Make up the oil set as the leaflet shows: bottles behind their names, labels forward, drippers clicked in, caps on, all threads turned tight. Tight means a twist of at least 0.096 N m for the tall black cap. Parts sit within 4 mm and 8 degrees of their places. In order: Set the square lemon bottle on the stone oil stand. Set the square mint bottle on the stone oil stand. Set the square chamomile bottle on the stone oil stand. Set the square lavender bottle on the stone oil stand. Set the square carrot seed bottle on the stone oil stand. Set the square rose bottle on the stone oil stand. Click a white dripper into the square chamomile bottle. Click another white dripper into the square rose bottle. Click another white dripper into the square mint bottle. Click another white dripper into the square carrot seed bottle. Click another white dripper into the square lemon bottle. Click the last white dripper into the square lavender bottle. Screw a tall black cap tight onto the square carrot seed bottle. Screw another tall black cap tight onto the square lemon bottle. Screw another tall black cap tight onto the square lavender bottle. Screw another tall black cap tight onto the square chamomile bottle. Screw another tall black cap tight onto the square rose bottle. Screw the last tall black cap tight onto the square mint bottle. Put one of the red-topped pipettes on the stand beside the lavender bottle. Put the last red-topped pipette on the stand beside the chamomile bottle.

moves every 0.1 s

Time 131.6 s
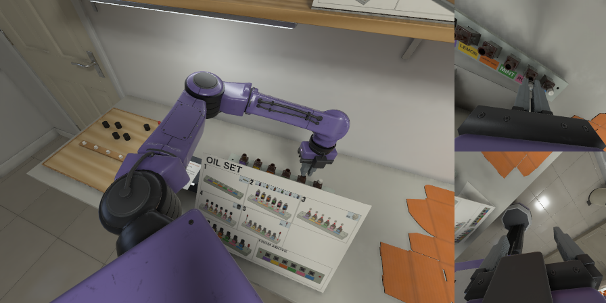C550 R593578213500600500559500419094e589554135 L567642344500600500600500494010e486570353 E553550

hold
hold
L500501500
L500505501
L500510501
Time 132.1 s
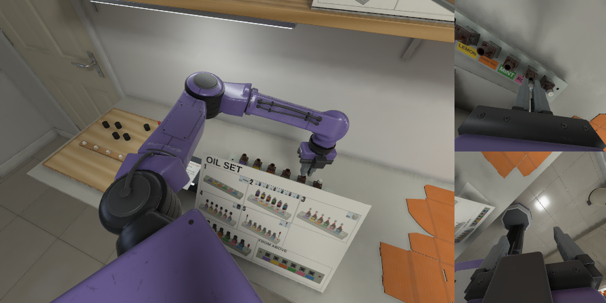C550 R593578213500600500559500419094e589554135 L567642344500600500600500494010e486571353 E553550

L500515501
L500519500
L500520500
L500519500
L499518500
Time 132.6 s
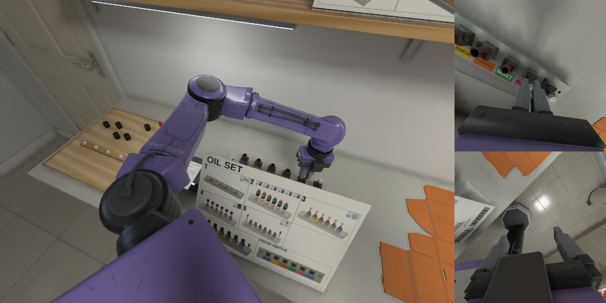C550 R593578213500600500559500419094e590554136 L568647345501600500600499494010e488573354 E553550

L500515501
L500514501
hold
hold
hold
L500507501
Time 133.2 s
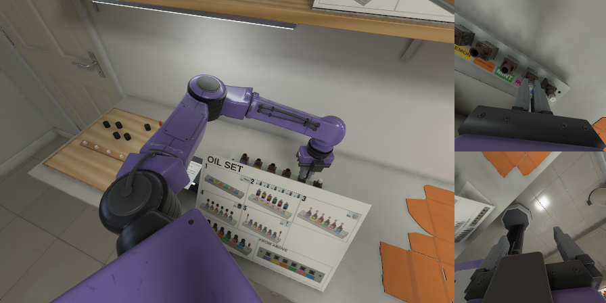C550 R593578213500600500559500419094e590554136 L568647345501600500600499494011e488572354 E553550

L500501501499500501514
L500500501
hold
hold
L498495499
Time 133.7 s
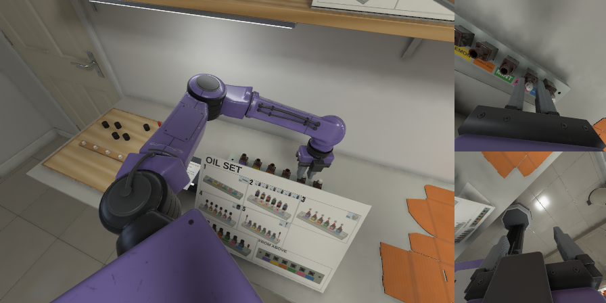C550 R593578213500600500559500419094e589554135 L568647344500600500600500494025e487572353 E553550

L495489500
L489483502
L472481506
L452482510500500500505e449495508
L432487513e431500507
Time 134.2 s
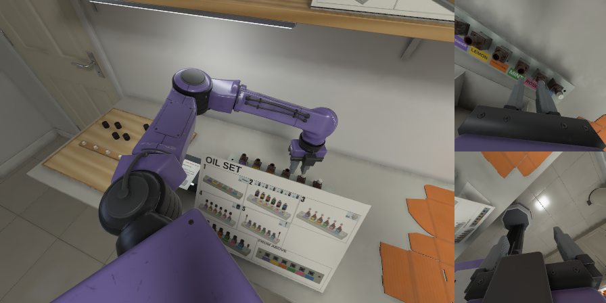C550 R592578213499600500559500419094e588554135 L558640346500600500600500494030e478569355 E553550

L420491516e418505502
L413496519e411508494
L411499520e409513485
L411500521
L411500522
